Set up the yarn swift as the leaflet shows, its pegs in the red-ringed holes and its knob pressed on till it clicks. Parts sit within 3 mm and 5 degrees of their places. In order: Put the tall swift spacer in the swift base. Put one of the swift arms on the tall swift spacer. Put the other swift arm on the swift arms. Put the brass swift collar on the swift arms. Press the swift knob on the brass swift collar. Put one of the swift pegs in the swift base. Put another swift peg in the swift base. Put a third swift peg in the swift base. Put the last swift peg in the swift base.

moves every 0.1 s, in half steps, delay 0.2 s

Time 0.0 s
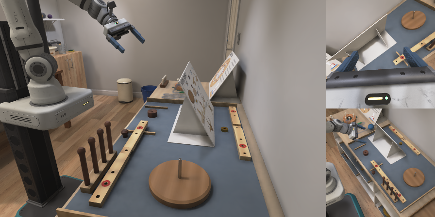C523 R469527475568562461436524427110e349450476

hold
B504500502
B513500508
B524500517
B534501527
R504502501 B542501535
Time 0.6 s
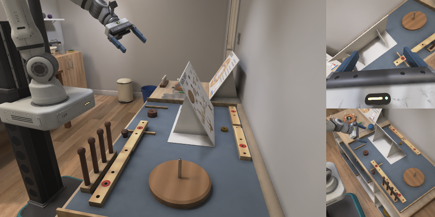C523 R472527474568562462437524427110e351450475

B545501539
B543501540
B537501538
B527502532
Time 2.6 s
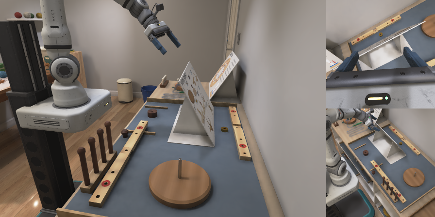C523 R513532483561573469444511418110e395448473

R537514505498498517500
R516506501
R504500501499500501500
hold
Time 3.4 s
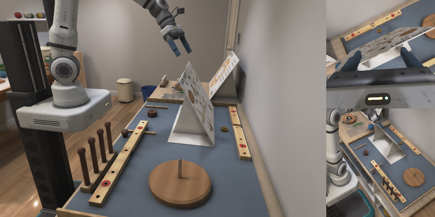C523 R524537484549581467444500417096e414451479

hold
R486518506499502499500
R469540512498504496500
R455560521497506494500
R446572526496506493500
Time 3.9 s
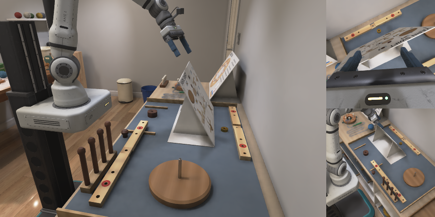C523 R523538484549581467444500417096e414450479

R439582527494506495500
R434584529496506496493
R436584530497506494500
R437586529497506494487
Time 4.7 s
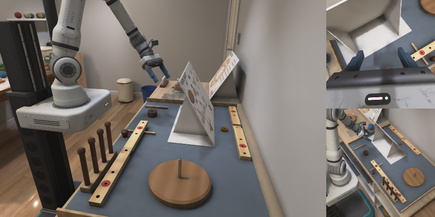C523 R498571495553574457437500422083e421453490

R457590517497506494500
R468584511498506496500
R482568502499504499500
R496550499
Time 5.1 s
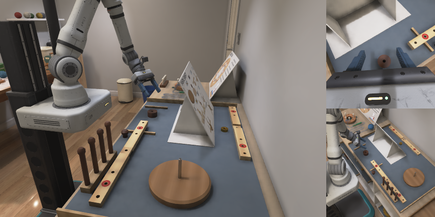C523 R487591500553570453434500425076e432462507

R501526499
R500508500500500500500
R497500500
hold
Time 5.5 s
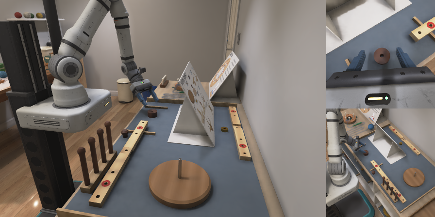C523 R485602500553570452433500426076e440470516

R501502499
R505514494
R508528491
R508538491
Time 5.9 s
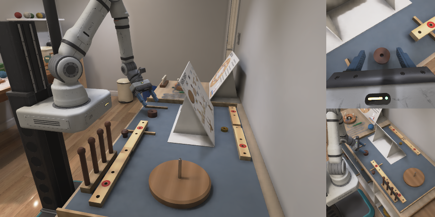C523 R485602500553569451433500426076e440470516

R504540493
R501540496
R501536499501502499500
R501528499
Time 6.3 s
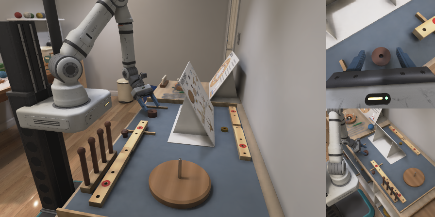C523 R486609499553569451433499426076e446477519

R500518500500500500500
R500508500
hold
hold
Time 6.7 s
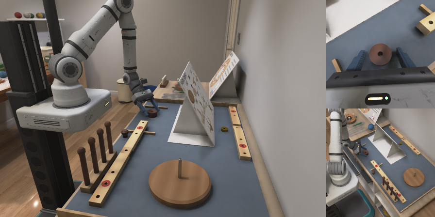C523 R487616498553569451432500427076e450482523

R500500500500500500464
hold
hold
hold
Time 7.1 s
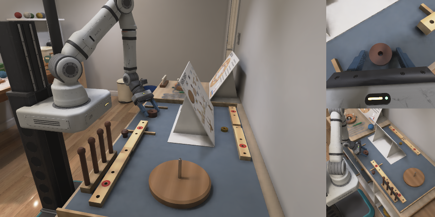C523 R487616498553569451432500426069e451483523

hold
hold
hold
hold
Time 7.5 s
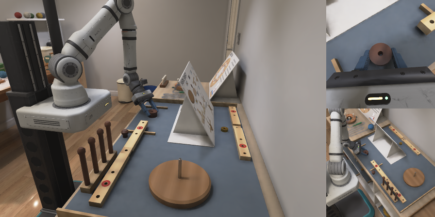C523 R487616498553569451432500426050e451483523

R500478497
R501456490
R506446467500504500500
R512448440500508500500
R519454416500510500500
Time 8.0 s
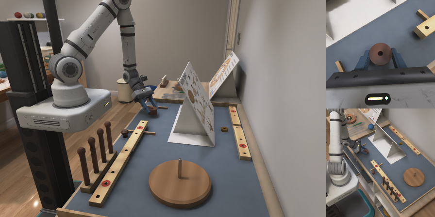C523 R487610497553569451432500426050e448478520

R523462403500510500500
R524468396499510499500
R525472395499510499500
R522476395500510500500
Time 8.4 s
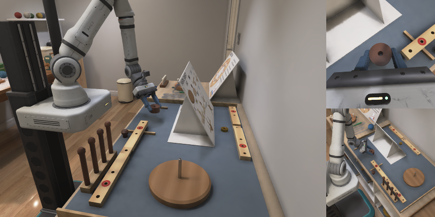C523 R491601479549570448427500431050e447469504

R522478395500508500500
R525480395499508499500
R525480395499508499500
R525482395500508500500
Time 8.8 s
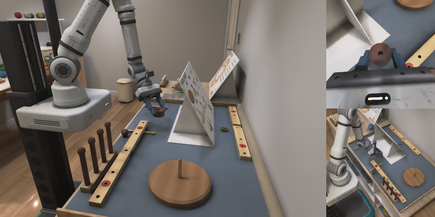C523 R497596456546570445423500436050e448465486

R525482395500508500500
R524482393499508499500
R524482393499510499500
R522484395500510500500
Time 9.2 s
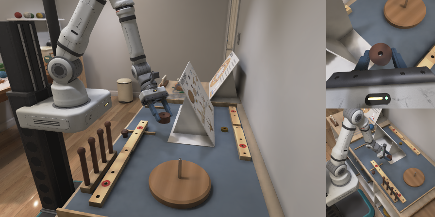C523 R502592433542570442419500441050e447464471

R524486396500508500500
R525486395499508499500
R522486395499510499500
R520490400500510500500
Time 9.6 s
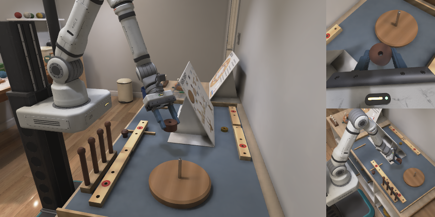C523 R507589410539570440416500446050e446464459

R517494409500508500500
R513500427499506501500
R507504449499506499500
R503502473499504499500
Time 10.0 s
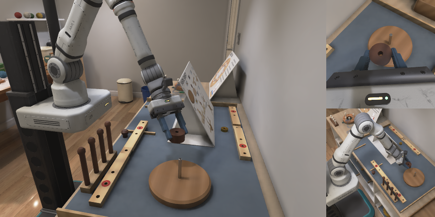C523 R511588389535570437412500452050e447467449

hold
hold
hold
hold
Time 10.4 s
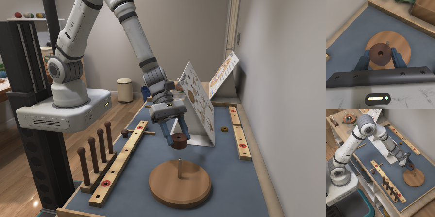C523 R512588384533569436411500454050e448469445

R501500482
R502502463
R500504456
R499504458
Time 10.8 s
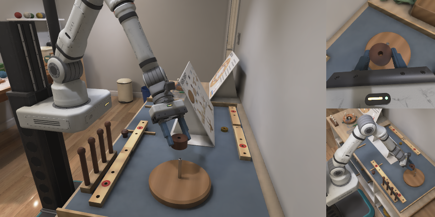C523 R512588382533569436411500454050e448469444

R499504463
R501508470
R501510479
R500512489
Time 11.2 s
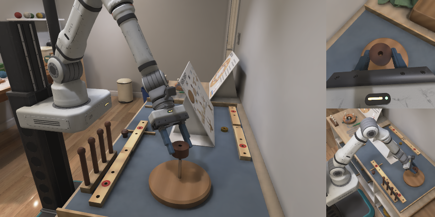C523 R512590373533569436411500454050e449471439

R500514494
R501512499
R500512500
R500514500
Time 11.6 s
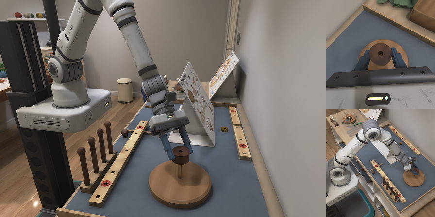C523 R512592371533569436411500454051e450474437

R500516500
hold
hold
hold
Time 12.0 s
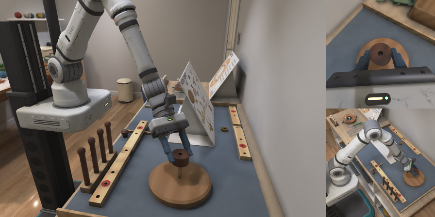C523 R512595371533569436411500454050e451475436

hold
R500520500
R500544500
R500560500
R500558500
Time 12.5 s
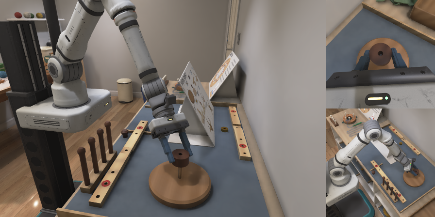C523 R512596371533569436411500454050e452476435

R499548501
R499534501500500500517
R499516501
R500504500
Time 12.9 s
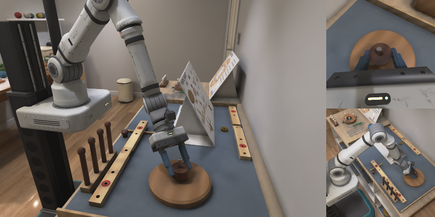C523 R512608371533569436411500454050e458484431

hold
hold
hold
hold
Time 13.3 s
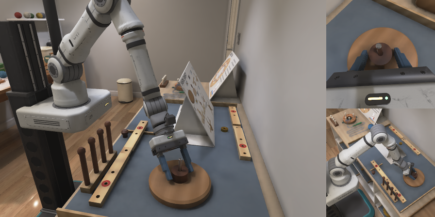C523 R512610371533569436411500454068e460485431

hold
R496478507
R492456514
R495428520
R503412520
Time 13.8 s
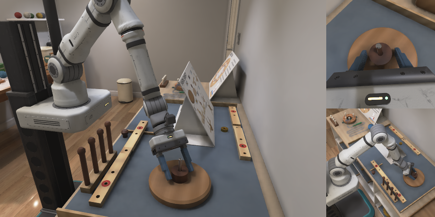C523 R512609372533569436411500454067e459484431

R520404522
R536408526
R545432528504502501500
R545458531507506504503
